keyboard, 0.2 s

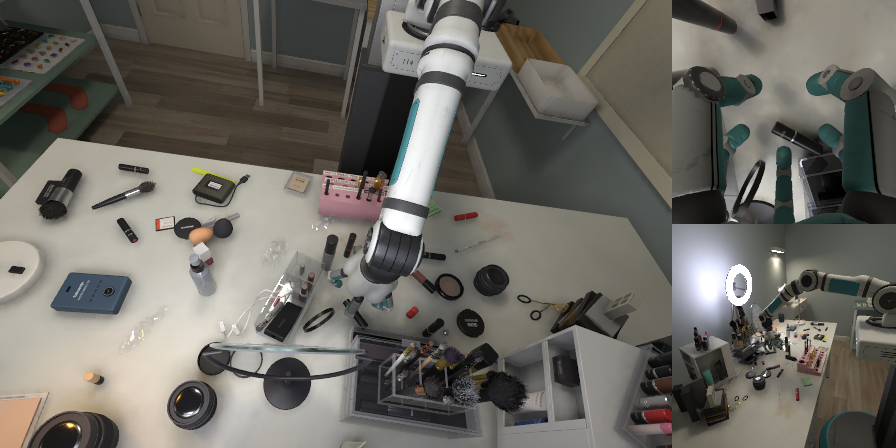R 141 609 288, 2 98 21, 20 20 -96, 76, tips 0 -45 147, 44 -14 147, 27 37 147, -27 37 147, -44 -14 147. Base. Camera 661, 12 80 59, 99 -14 0

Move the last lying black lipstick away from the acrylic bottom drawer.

> a3 r5 s4 k2 q3 j1 x21 thumb 0 7 0 index -7 2 0 middle -4 -6 0 ring 4 -6 0 little 7 1 0
